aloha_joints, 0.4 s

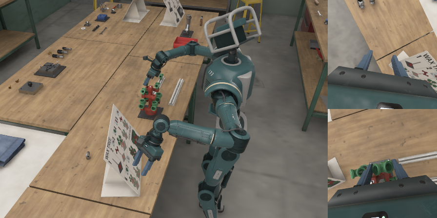R joints 72 45 -71 110 -125 86 63, 528 -183 219, 47 -1 -88, -3 -100 -1, 55. L joints 74 108 -62 102 -104 79 45, 342 644 335, 34 37 -86, 75 -66 1, 54. Torso joints 499. Base. Camera 79 1483 1283, 16 -79 -60, -98 -20 1
[1.288, 1.876, -1.082, 1.786, -1.809, 1.385, 0.790, 0.49, 1.249, 0.779, -1.241, 1.915, -2.187, 1.508, 1.095, 0.50, 0.499, 0.000, 0.000, 0.000]

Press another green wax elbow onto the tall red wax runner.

[1.288, 1.876, -1.082, 1.786, -1.809, 1.385, 0.790, 0.49, 1.226, 0.785, -1.251, 1.917, -2.211, 1.491, 1.108, 0.41, 0.499, 0.000, 0.000, 0.000]
